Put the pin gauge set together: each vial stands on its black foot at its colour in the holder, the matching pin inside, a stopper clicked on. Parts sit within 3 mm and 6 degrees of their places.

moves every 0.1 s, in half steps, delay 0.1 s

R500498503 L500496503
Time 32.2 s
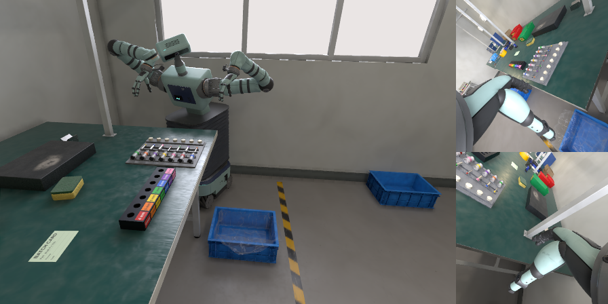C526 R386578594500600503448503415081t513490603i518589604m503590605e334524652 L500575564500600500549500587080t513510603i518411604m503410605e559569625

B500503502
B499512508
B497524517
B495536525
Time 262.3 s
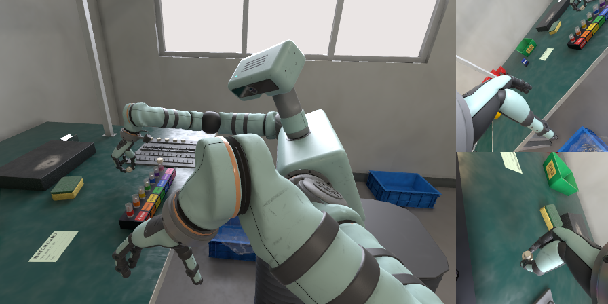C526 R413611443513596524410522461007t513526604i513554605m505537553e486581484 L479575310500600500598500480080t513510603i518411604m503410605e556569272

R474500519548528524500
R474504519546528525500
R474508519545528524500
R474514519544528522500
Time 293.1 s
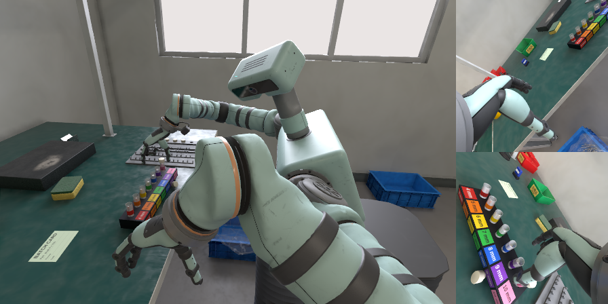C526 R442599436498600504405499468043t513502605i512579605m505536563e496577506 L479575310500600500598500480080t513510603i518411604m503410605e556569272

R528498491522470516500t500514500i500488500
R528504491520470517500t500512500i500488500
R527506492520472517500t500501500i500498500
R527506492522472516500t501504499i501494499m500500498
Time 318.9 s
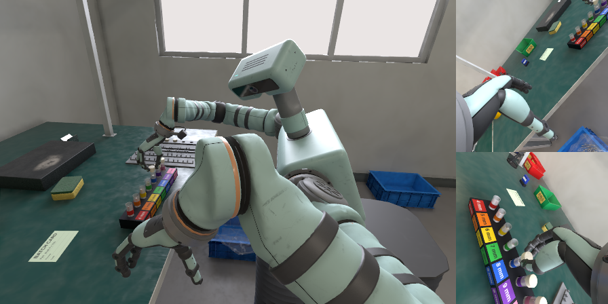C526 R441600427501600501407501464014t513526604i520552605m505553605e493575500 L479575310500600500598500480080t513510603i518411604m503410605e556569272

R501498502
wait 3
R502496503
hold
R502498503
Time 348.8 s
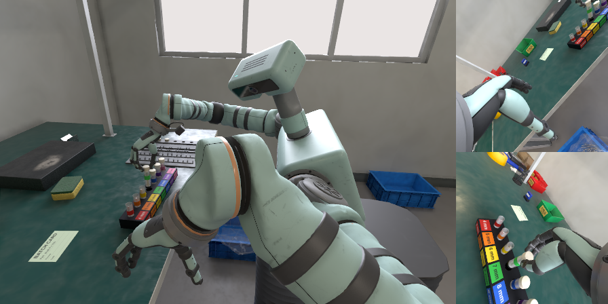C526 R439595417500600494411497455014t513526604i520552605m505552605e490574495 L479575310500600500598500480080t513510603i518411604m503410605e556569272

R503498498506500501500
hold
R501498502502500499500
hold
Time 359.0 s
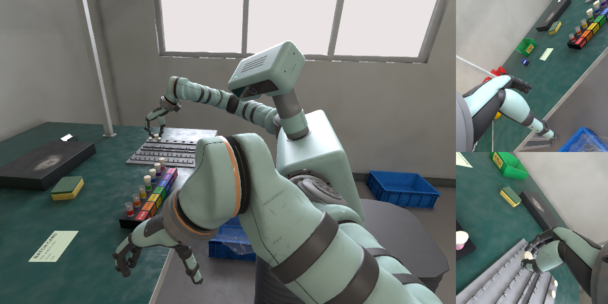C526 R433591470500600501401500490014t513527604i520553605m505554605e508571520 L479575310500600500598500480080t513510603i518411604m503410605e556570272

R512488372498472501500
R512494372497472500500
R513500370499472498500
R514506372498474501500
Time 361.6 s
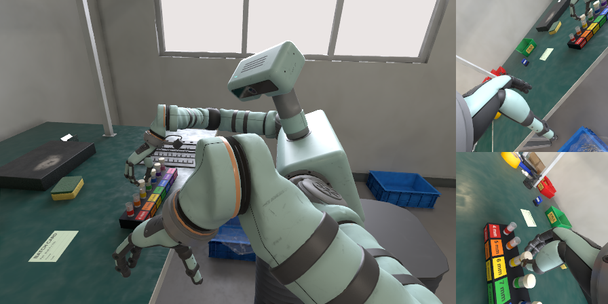C526 R438601407498600498415497447014t512527604i520552605m506553605e487578486 L479575310500600500598500480080t513510603i518411604m503410605e556570272

R501496502500500503500
R500498500
R503498500500500503500
Rt501513496i499495498m499494497
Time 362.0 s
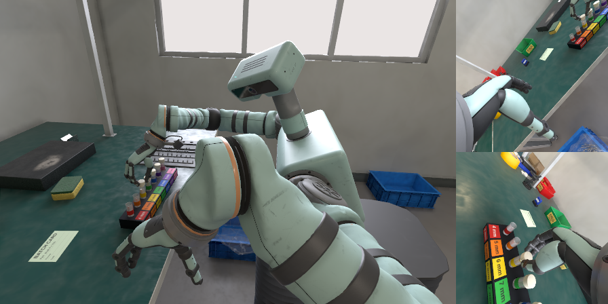C526 R438601407497600498416496447014t512526604i520552605m506553605e487578486 L479575310500600500598500480080t513510603i518411604m503410605e556570272

hold
hold
R501498502501500494500
R498500501500500490500
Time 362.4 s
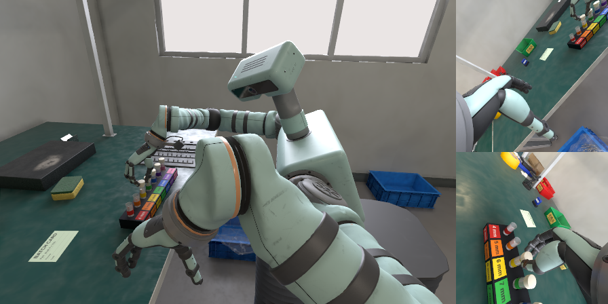C526 R438601407496600498416495447014t512526604i520552605m505553604e487579487 L479575310500600500598500480080t513510603i518411604m503410605e556570272

R500500500
R501500502499500498500
R504502502
R503502500
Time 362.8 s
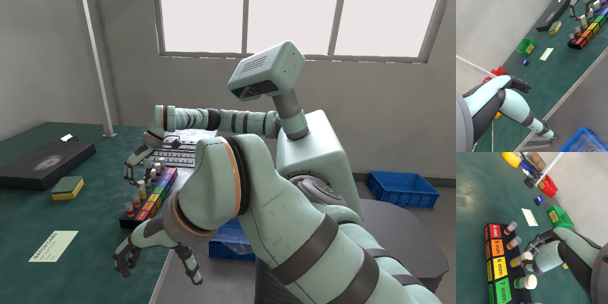C526 R438602407500600498415499447014t512526604i520552605m505553604e486578486 L479575310500600500598500480080t513510603i518411604m503410605e556570272

hold
hold
hold
R502498503t500507498i499497499m500497499
R502500503t500501500i500499500m500499500
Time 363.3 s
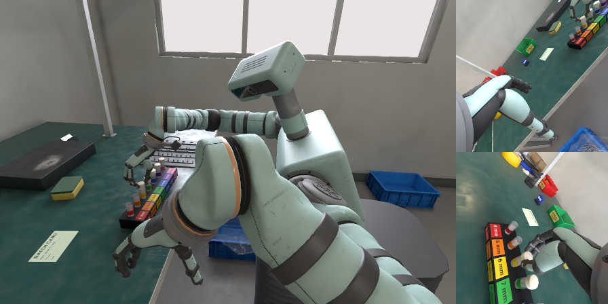C526 R438603407501600498415499447014t512526604i520552605m505553604e486579486 L479575310500600500598500480080t513510603i518411604m503410605e556570272

Rt500499500i500501500m500501500
R503496500t500498500i500502500m500502500
R503490500t500498500i500503500m500502500
R503484500t500498500i500503500m500503500
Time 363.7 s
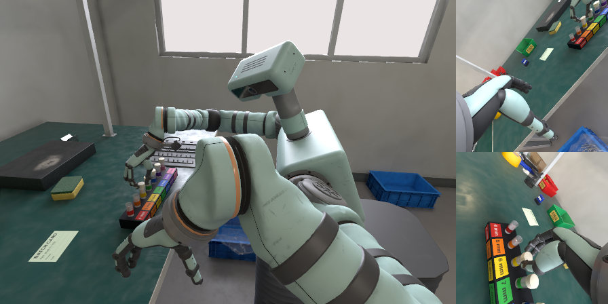C526 R438603407501600498415499447017t512524605i520554605m505554605e486579486 L479575310500600500598500480080t513510603i518411604m503410605e556570272

R501484502t500497500i500503500m500503500
R500486500t501496500
R495486496502498496500i500502500m500502500
R488488491505498494500
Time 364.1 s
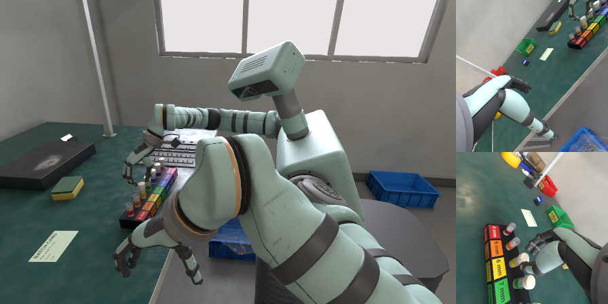C526 R438600407501600498415499447023t512521605i520557605m505558605e486578485 L479575310500600500598500480080t513510603i518411604m503410605e556570272

R483496488508500494500i500502501
R480500487508500494500
Ri500501500
hold
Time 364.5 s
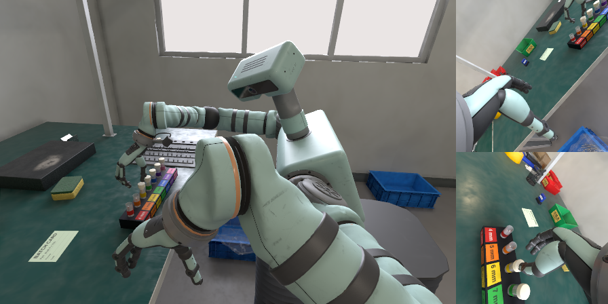C526 R434600404506600503416507446027t513520605i520559606m505559605e485575479 L479575310500600500598500480080t513510603i518411604m503410605e556569272

R502496503
R501496502
hold
hold
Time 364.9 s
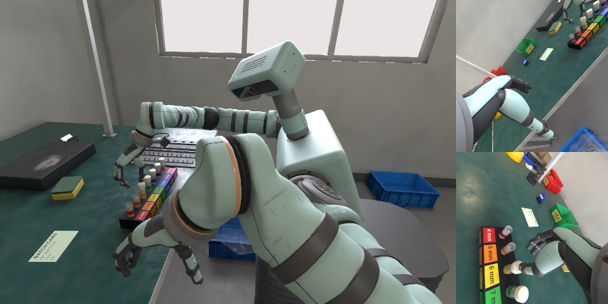C526 R433600404506600503416507446027t513519605i520559605m505559605e485575478 L479575310500600500598500480080t513510603i518411604m503410605e556569272

R503500500
R503502500
R501504502
R501506502
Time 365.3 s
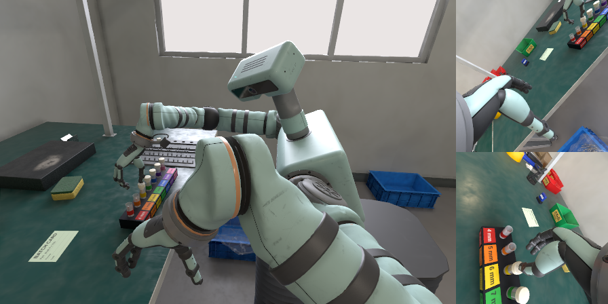C526 R433601404506600503416507446027t513519605i520559605m505559605e484575478 L479575310500600500598500480080t513510603i518411604m503410605e556569272

R503508500
R503512500
R501514502
R500518503t500501500
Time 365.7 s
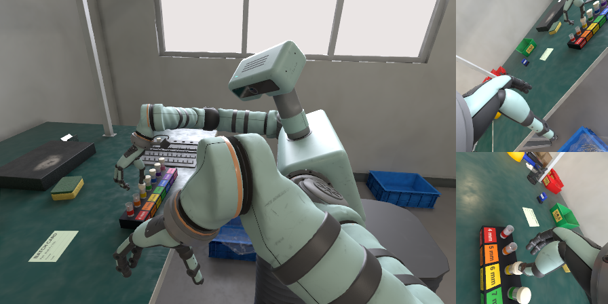C526 R433601404506600503416507446028t513519604i520559605m505559605e484575478 L480575310500600500598500480080t513510603i518411604m503410605e556569272

R500520503
R500524503
hold
R500522503
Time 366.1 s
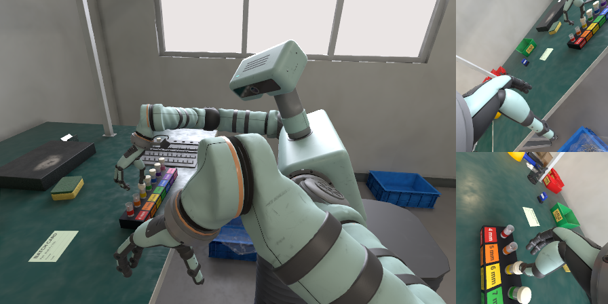C526 R434601404507600503416508446027t512520604i520559605m505559605e484576478 L480575310500600500598500480080t513510603i518411604m503410605e556569272

R500514503
R500502503500500503500t501500501
R501490502
R503480500t501501501
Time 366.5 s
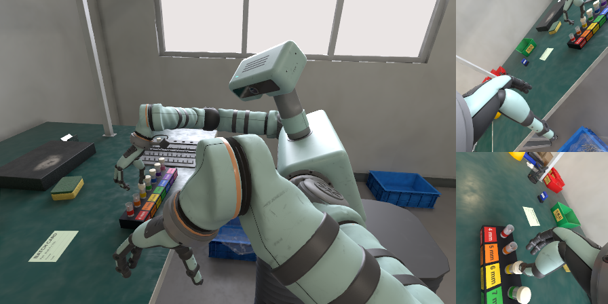C526 R433601404507600504416508446027t513519604i520559605m505559605e484575477 L479575310500600500598500480080t513510603i518411604m503410605e556569272

R506480501
Rt499500500
hold
hold
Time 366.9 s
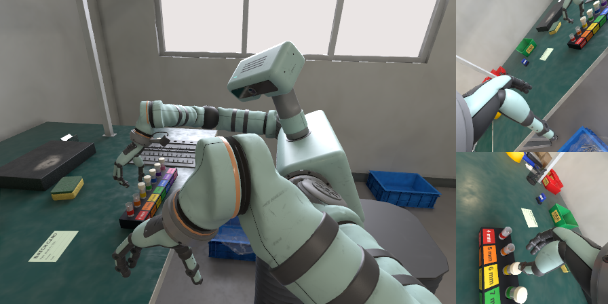C526 R433599404506600504416507446027t513520605i520559605m505559605e484574478 L479575310500600500598500480080t513510603i518411604m503410605e556570272

hold
hold
R517500512496500505500
R530504520494500512500
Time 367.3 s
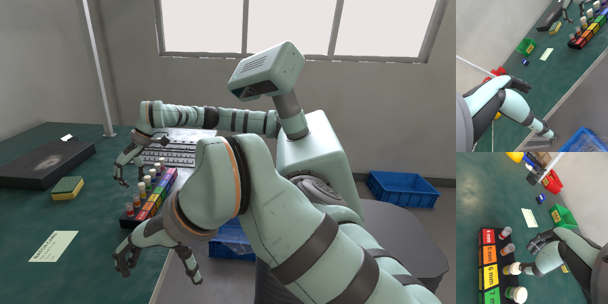C526 R434599404506600503416506446027t512520605i520559605m505559605e485575480 L479575310500600500598500480080t513510603i518411604m503410605e556569272

R525512516494500509500
R513520510t501500500
R505518504
R503512500500500500500
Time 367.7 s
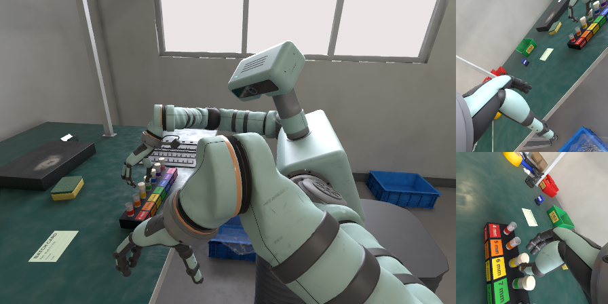C526 R437602407500600500416500446027t512520605i520559605m505559605e486578485 L479575310500600500598500480080t513510603i518411604m503410605e556569272

hold
hold
hold
Rt500506499i500496500m500496500
Rt500506499
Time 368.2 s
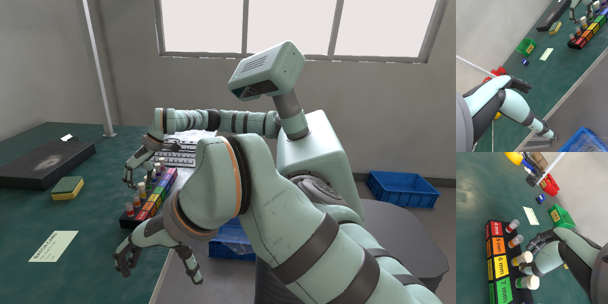C526 R438604407500600500416500446027t513520605i520559605m505559605e486579485 L479575310500600500598500480080t513510603i518411604m503410605e556569272

Rt500505500i500496500m500496500
Rt500503500i500496500m500496500
Rt500502500i500496500m500496500
Rt500498500i500495500m500496500
